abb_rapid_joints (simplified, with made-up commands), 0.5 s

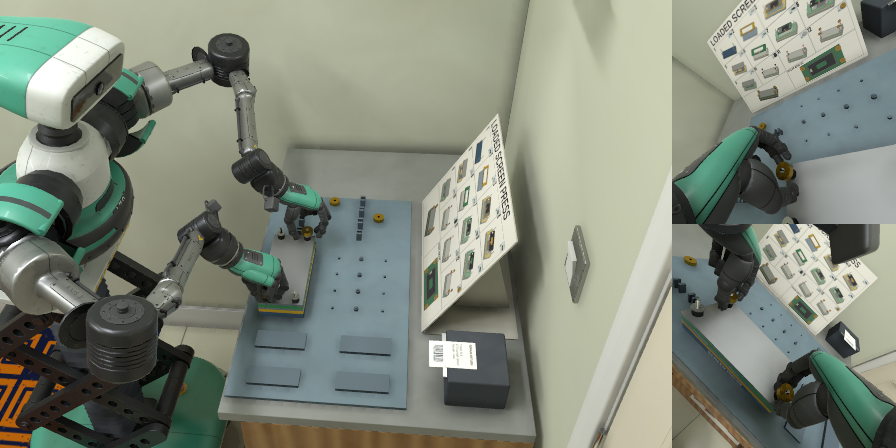R joints 104 41 -109 133 44 -73 91, 418 -35 65, -2 0 -100, 98 21 -1, 8, tips 12 35 124, 24 58 125, 6 59 124, -10 41 57, -22 40 52. L joints 102 51 -106 127 46 -85 103, 480 153 70, -1 0 -100, -93 -37 0, 33, tips 15 -23 124, 24 -71 126, 6 -71 125, -9 -40 66, -21 -39 60. Torso joints 220. Base. Camera 680 -966 1080, -9 75 -66, 99 10 -2
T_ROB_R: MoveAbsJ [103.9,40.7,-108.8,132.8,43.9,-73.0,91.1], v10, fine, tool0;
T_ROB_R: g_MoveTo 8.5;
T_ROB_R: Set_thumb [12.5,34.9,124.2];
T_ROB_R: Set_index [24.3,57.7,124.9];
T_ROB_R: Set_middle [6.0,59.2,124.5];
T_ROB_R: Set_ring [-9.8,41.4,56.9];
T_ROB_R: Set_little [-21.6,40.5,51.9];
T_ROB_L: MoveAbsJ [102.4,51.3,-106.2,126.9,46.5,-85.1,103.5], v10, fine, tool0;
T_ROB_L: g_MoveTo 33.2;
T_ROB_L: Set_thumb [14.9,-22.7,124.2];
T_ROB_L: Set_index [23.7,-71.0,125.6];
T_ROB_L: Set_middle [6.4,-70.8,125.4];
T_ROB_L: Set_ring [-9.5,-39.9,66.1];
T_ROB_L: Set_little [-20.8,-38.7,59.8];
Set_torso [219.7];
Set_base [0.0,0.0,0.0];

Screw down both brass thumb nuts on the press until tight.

T_ROB_R: MoveAbsJ [100.6,22.7,-103.6,120.8,58.3,-104.3,134.5], v150, fine, tool0;
T_ROB_R: g_MoveTo 0.0;
T_ROB_R: Set_thumb [20.7,56.9,116.2];
T_ROB_R: Set_index [21.7,47.3,121.2];
T_ROB_R: Set_middle [5.5,50.1,119.9];
T_ROB_R: Set_ring [-9.9,42.1,56.1];
T_ROB_R: Set_little [-21.2,40.4,51.9];
T_ROB_L: MoveAbsJ [102.4,51.2,-106.2,126.9,46.6,-85.1,103.5], v10, fine, tool0;
T_ROB_L: g_MoveTo 33.3;
T_ROB_L: Set_thumb [15.1,-22.6,124.2];
T_ROB_L: Set_index [23.7,-71.1,125.6];
T_ROB_L: Set_middle [6.4,-70.9,125.4];
T_ROB_L: Set_ring [-9.5,-39.8,66.0];
T_ROB_L: Set_little [-20.6,-38.6,59.9];
